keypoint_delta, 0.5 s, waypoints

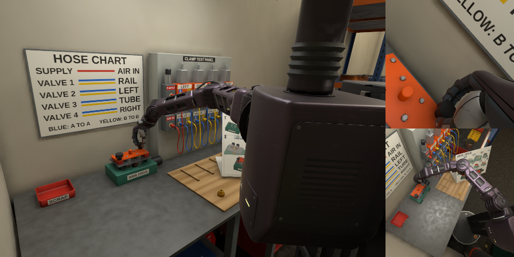R -225 375 922, 1 100 0, -78 1 63, 25, tips 13 21 104, 20 58 105, 5 58 105, -8 33 51, -18 33 46. Base. Camera 497, 1 30 95, 100 -4 0

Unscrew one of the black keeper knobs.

R500499501490500515507499487t500512497i499494499m500494498r499501497l500501497 B500500500
